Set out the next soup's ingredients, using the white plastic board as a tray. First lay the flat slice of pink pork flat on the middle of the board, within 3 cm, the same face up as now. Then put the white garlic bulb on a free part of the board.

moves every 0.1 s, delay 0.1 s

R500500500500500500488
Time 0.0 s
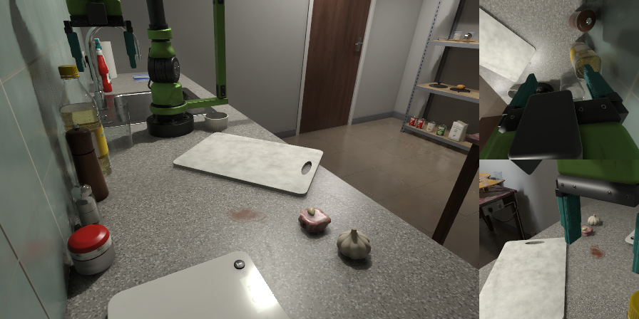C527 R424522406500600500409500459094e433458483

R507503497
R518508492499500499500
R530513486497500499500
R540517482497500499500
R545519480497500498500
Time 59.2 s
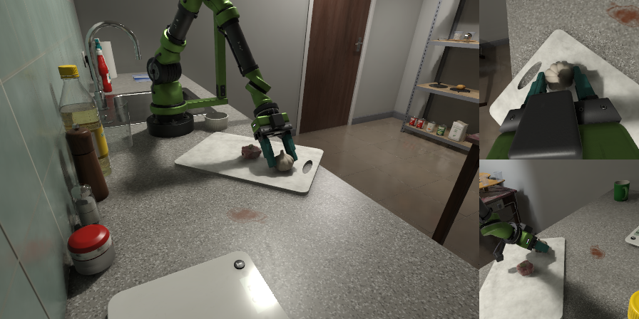C527 R526583407528574438409500459055e472475460

hold
hold
hold
hold
hold
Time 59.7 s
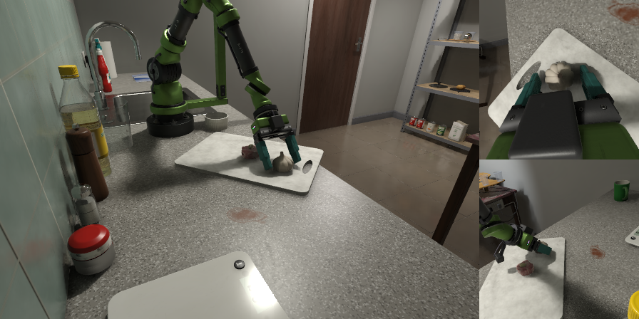C527 R526584407528574438409500459079e473476460

hold
R500492500
R500481500
R500470500
R500462500
R500458500
R500459500
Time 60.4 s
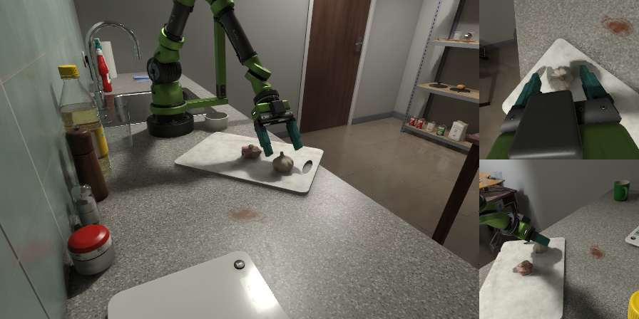C527 R526572408528573438409501459079e466469466

R500468499
R500478499
R500489500
R500496500
hold
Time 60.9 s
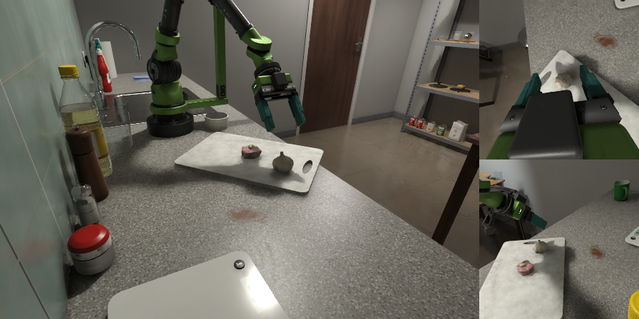C527 R526557407528574439409501459079e457464471

hold
hold
hold
hold
hold
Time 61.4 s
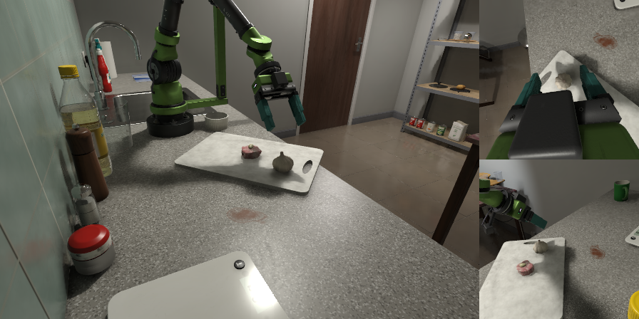C527 R526556407528574438409500459079e457464471

hold
hold
hold
hold
hold
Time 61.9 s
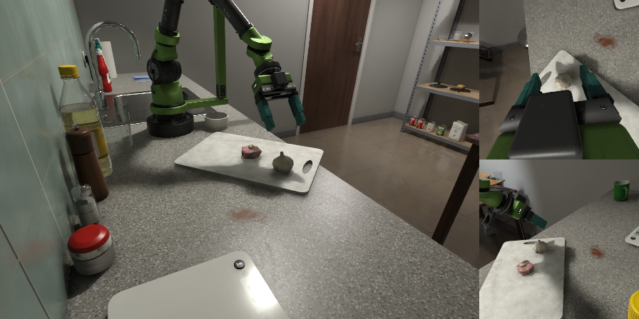C527 R526557407528574438409500459079e457464471

done
